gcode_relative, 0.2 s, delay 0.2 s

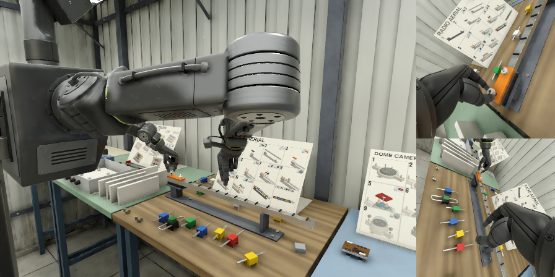R 412 -248 212, -1 0 -100, 64 77 -1, 14, tips 13 21 105, 13 58 105, 6 36 62, -8 34 55, -18 33 50. L 560 166 128, 1 0 -100, -87 49 -1, 4, tips 14 -27 105, 13 -50 106, 5 -37 58, -8 -35 52, -18 -33 47. Base. Camera -132 -663 454, 74 65 -17, 66 -75 -1

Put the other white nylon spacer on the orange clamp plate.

T1 G91 G1 X0.0 Y0.0 Z0.0 A0.0 B0.0 C0.0 S14.0
T2 G91 G1 X0.7 Y0.3 Z-4.2 A0.0 B0.0 C0.0 S0.0
